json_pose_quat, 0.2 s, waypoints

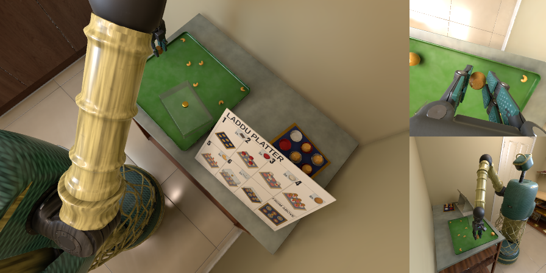R 738 -26 93, 1 0 -100, 93 -37 1, 32. Base. Camera 225 -447 930, 27 8 -96, 42 -91 4
{"arm": {"position": [0.738, -0.026, 0.093], "rotation": [0.001, 0.828, 0.561, 0.005], "gripper": 0.032}, "base": [0.000, 0.000, 0.000]}

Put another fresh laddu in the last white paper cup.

{"arm": {"position": [0.733, -0.066, 0.111], "rotation": [-0.001, 0.828, 0.561, 0.005], "gripper": 0.028}}
